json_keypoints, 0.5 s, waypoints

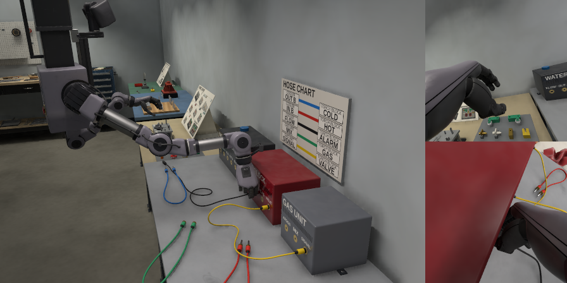R 596 -552 67, 25 38 -89, -26 -86 -44, 7, tips 13 36 124, 21 58 125, 5 58 125, -12 43 56, -28 40 51. L 490 260 259, 58 -35 -74, -81 -12 -58, 41, tips 15 -19 124, 23 -75 125, 5 -74 125, -13 -75 122, -34 -75 109. Base. Camera -123 -1631 726, 43 84 -32, 89 -46 -3
{"right": {"points": [566.7, -597.9, 173.7, 599.7, -540.4, 72.8, 592.8, -563.5, 61.0], "thumb": [12.6, 36.1, 123.8], "index": [21.4, 58.2, 125.0], "middle": [5.0, 57.8, 124.8], "ring": [-11.8, 42.6, 55.8], "little": [-27.7, 39.9, 51.1]}, "left": {"points": [420.2, 302.4, 346.9, 465.3, 256.9, 241.1, 514.2, 264.0, 276.2], "thumb": [14.8, -19.0, 124.3], "index": [23.0, -74.7, 125.3], "middle": [5.0, -74.4, 125.4], "ring": [-13.3, -74.7, 121.8], "little": [-34.0, -75.2, 109.2]}, "base": [0.0, 0.0, 0.000]}

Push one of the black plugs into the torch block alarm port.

{"right": {"points": [576.1, -594.7, 177.3, 609.5, -540.0, 75.3, 604.6, -557.2, 66.5], "thumb": [18.3, 74.1, 102.9], "index": [19.5, 38.6, 116.0], "middle": [5.0, 38.7, 114.9], "ring": [-11.7, 42.8, 56.1], "little": [-27.5, 40.2, 51.8]}, "left": {"points": [422.0, 302.1, 347.5, 467.2, 256.6, 241.7, 516.3, 263.7, 277.1], "thumb": [15.5, -19.1, 124.0], "index": [23.2, -74.1, 125.8], "middle": [5.0, -74.8, 125.9], "ring": [-13.6, -74.5, 121.8], "little": [-34.3, -74.9, 109.2]}, "base": [0.2, 0.5, 0.001]}
